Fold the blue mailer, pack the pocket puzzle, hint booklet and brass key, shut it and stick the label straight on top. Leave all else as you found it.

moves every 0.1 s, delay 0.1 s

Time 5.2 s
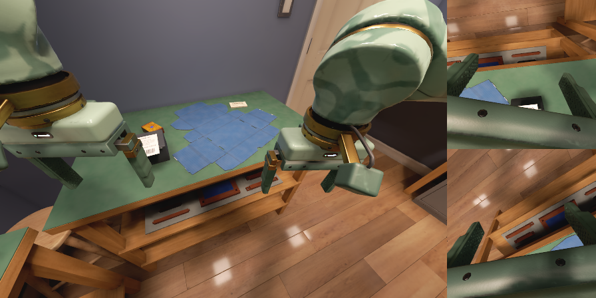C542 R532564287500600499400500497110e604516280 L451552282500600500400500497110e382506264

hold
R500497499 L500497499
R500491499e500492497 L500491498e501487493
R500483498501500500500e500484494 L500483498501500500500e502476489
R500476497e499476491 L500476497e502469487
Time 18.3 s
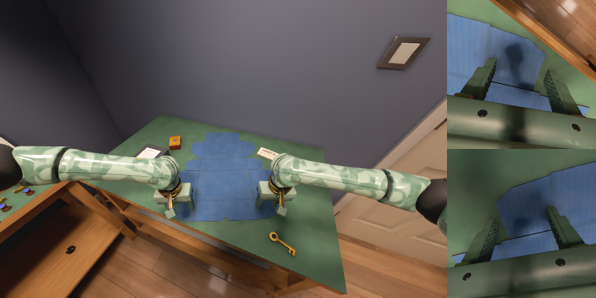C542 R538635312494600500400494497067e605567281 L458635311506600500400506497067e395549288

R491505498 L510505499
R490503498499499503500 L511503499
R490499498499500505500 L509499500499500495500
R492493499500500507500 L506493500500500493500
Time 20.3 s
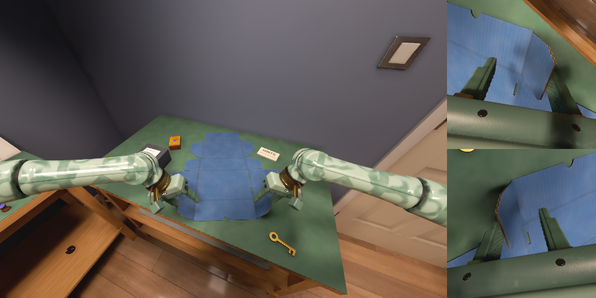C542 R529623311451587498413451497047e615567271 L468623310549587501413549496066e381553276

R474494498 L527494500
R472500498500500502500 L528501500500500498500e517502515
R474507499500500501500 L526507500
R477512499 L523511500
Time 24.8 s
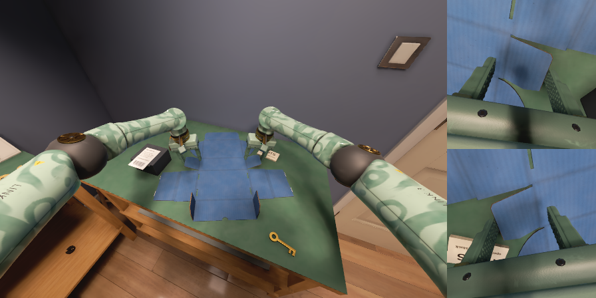C542 R531625365482598500402482496067e570561299 L460624363518598501402518496067e423552298

R511509500 L489509499500500497500
R513520501 L487520499
R506522500500500501500 L494522499
R497513499500500502500 L503514500500500499500
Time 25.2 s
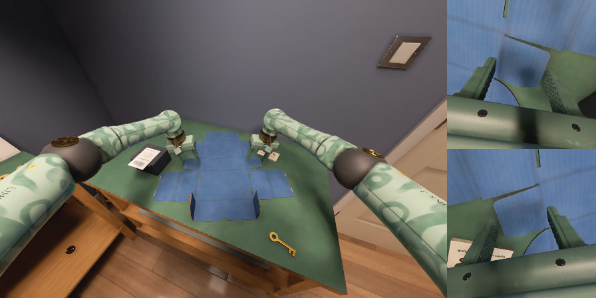C542 R534631365480598500402480496066e570564298 L457631363520598501402520496066e422556297

R492502499500500503500 L509502500501500497500
R490488499500500509500 L511487499501500491500
R488478499499500516479 L512478499501500484479
R484476498499500520500 L515476499500501480500
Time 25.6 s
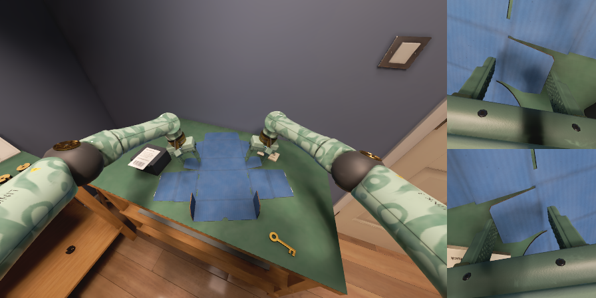C542 R531628365468595499405468497066e572564298 L460627363531595502405531496063e419557297

R484480499500500520500 L515480500500501480500
R481485499500500515500 L519485500500500484500
R477489498500500510500 L524488500501500490500
R473494498 L528494499501500495500
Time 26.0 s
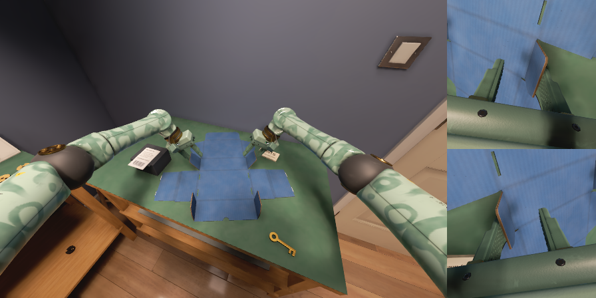C542 R523621364449586499414449497047e574566297 L468621363551586502414551497047e417558296

R472500499500500502500e485498504 L528500500e517499504
R474506499 L526507500e520501505
R477511499 L522511501
R482516498 L518515500
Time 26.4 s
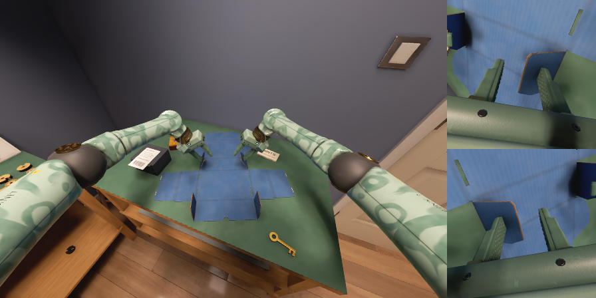C542 R513624364447585499415447497046e567566298 L478623364553585503415553497046e424559297

R486516499 L514516500
R492512500 L508513500
R496508500 L504509500
hold
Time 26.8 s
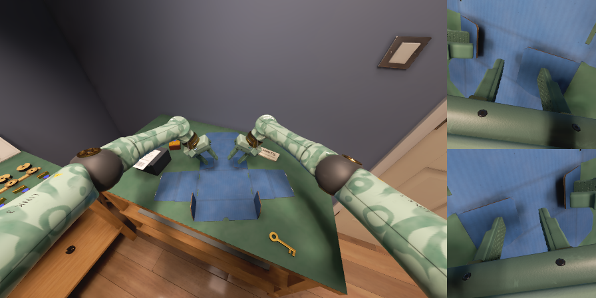C542 R509629364447585499415447497046e562568298 L482629364553585503415553497046e430562297

R500502499
hold
R501497499500500499500 L499497500
R508482500500500496500 L492483499500500504500
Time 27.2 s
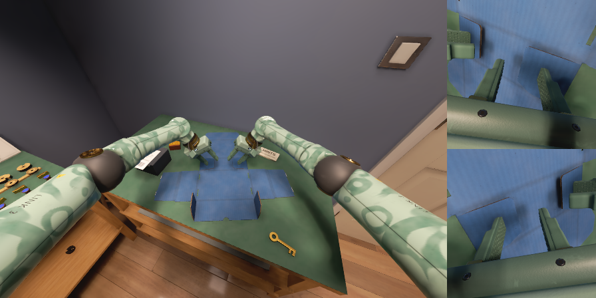C542 R509629364448585499415448497046e562568298 L482629364553585503415553497046e430562297

R516468500500500493500 L483468499499500508500
R529467500500500491500 L471467498499500509500
R537475497500500490520 L464475495500500509520
R535481485500500490500 L467481482500500510500e460476494
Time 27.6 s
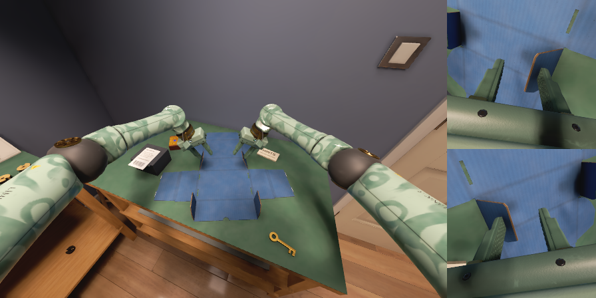C542 R519618364458591499409458497064e572562298 L472617363542591503409542497058e420554297

R528483470500500491500e548490490 L473484468499500510500e456474490
R530491463500500491500 L472491461499500510500
R535500465500500491500 L467500463499500510500
R539508471499500490500 L462508468499500510500
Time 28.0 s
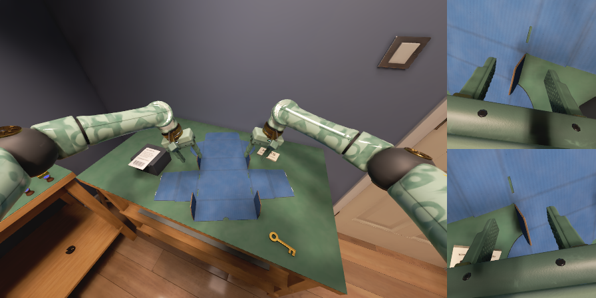C542 R533614351471596501404471497066e591559293 L459613350528596503404529496066e402545292

R541511474499499490500 L460512472499500509500
R542513475499499491500 L459513473499501509500
R543514476500500491500 L459514473499501510500
R543515476500500490500 L459514474499500510500
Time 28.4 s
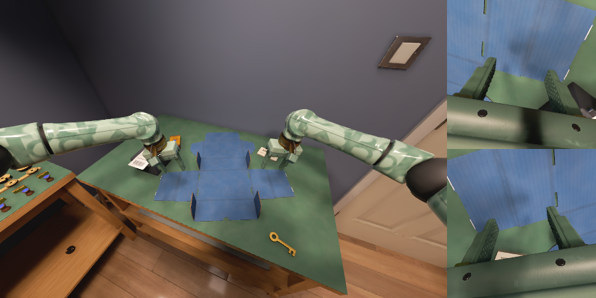C542 R550619341484599500401484496066e604559285 L443618338515599502401515497066e390543285

R540513479500500491500 L461513476499500509500
R525508486499500494500 L475508484499500506500
R509503494 L491503494
hold
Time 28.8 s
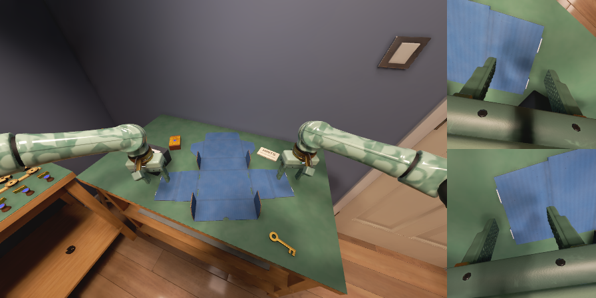C542 R561622335493600500400493496066e610558280 L432622332507600501400507496066e384543280

hold
R501517502 L502517499499499500500
R502533503 L504533499
R501534503 L504535499e509515506
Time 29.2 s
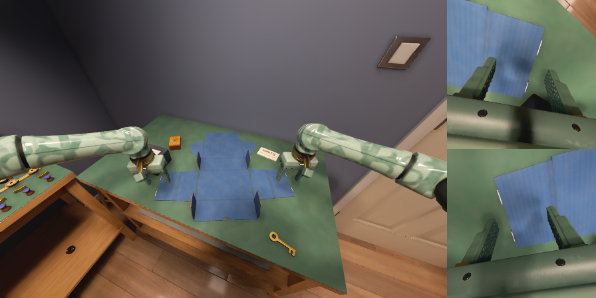C542 R562629336493600500400493496066e609562280 L433629331507600500400507495066e386547281

R498522501 L504522500
R494510499 L505509499
R493503498 L507502499
R491501499 L509502500
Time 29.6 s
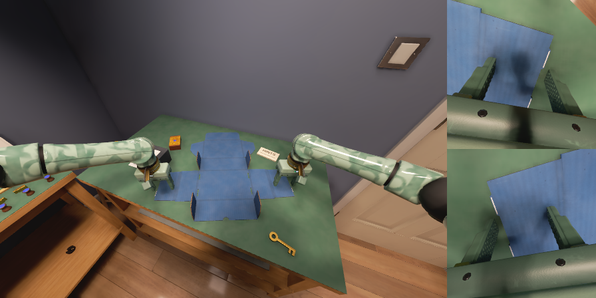C542 R560635336494600500400494496067e607565281 L434635332506600500400506496067e388549283

R491500499 L510501500
R494496500500499503500 L508496500500500497500
R496490500500499505500 L506490500500500495500
R495482499500500507500 L506482500500500493500
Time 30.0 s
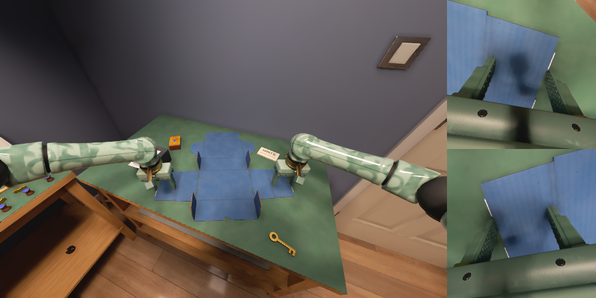C542 R559634336492600500400492496068e607564280 L436633331507600500400507495068e388549283

R492476498500500508500 L508476499500500491500
R488473498500500509500 L512473499501500490500
R484473498499499509500 L516472500501500490500
R480475498499499507500 L520475500500500493500
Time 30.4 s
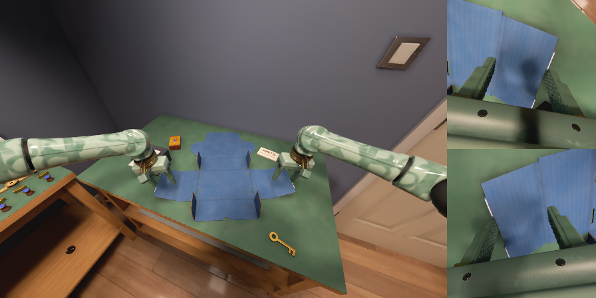C542 R556624336483599500402483496068e610561279 L438623332517599501402517496068e385545281

R481482499 L519481500
R504499501 L496499500
R526516501 L474516499
R525531500 L475531498
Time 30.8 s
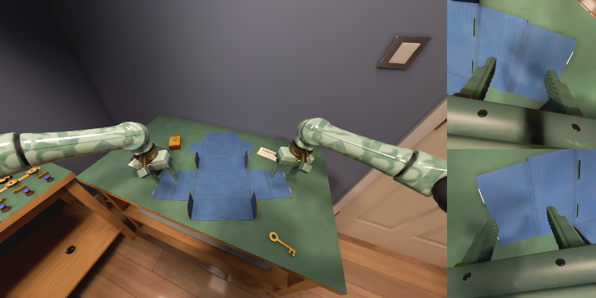C542 R557623336480598499402480496066e611561279 L438622332520598500402520495066e383546279

R511535500 L489535499
R498524500500500501500 L502523500500500499500
R492505499501500503500 L508505500501500497500
R490487499501501509500 L511487500501500491500
